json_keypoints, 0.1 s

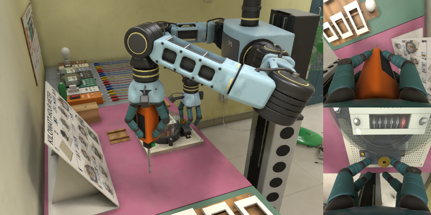R 261 18 63, 0 0 -100, 27 -96 0, 36, tips 19 -20 131, 19 32 133, -19 20 131, -19 -20 131. L 436 388 260, 0 0 -100, 100 -9 0, 19, tips 19 17 130, 19 -18 130, -19 -17 130, -19 17 130. Base. Camera 446 973 612, -7 -89 -45, -100 8 -1
{"right": {"points": [260.5, 18.6, 183.4, 253.2, 45.0, 63.3, 268.4, -8.7, 63.5], "thumb": [18.6, -19.7, 130.7], "index": [18.6, 32.3, 132.8], "middle": [-18.6, 20.0, 130.9], "ring": [-18.6, -19.8, 131.1]}, "left": {"points": [436.2, 388.0, 379.6, 455.7, 386.8, 259.6, 416.6, 390.2, 259.6], "thumb": [19.0, 17.4, 130.3], "index": [18.6, -18.0, 130.2], "middle": [-18.6, -16.8, 130.4], "ring": [-18.6, 16.7, 130.4]}, "base": [0.0, 0.0, 0.000]}

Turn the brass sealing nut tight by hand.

{"right": {"points": [248.8, 8.5, 184.2, 243.7, 27.0, 64.2, 254.2, -9.9, 64.2], "thumb": [18.8, -20.2, 131.2], "index": [18.6, 13.2, 129.7], "middle": [-18.6, 20.4, 131.0], "ring": [-18.6, -20.1, 131.2]}, "left": {"points": [434.0, 388.9, 381.2, 446.5, 388.3, 261.2, 422.0, 390.4, 261.2], "thumb": [17.5, -9.9, 115.9], "index": [21.6, 25.0, 97.2], "middle": [-15.6, 25.2, 99.4], "ring": [-15.6, -26.2, 98.4]}, "base": [-0.2, 0.2, 0.000]}
